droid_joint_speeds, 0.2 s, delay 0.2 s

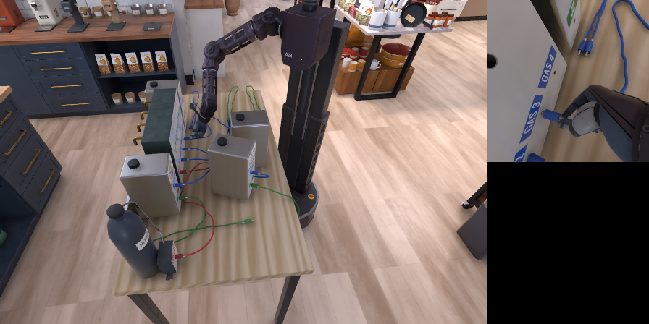R joints 51 50 -101 77 29 -44 -134, 510 -335 930, 85 5 -53, -45 -46 -76, 0, tips 13 32 104, 14 47 105, 5 36 60, -8 34 53, -18 33 48. Torso joints 912. Base. Camera 1166 547 1830, -54 -44 -71, -63 78 0

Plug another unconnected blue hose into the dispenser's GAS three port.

[0.00, 0.00, 0.00, -0.02, 0.01, 0.01, -0.01, 0.99, 0.000, 0.000, 0.000, 0.000, 0.000, 0.000, 0.000, 0.000, -0.014, -0.003, 0.000, -0.007, -0.001, 0.000, -0.008, 0.000, 0.000, 0.000, 0.00]
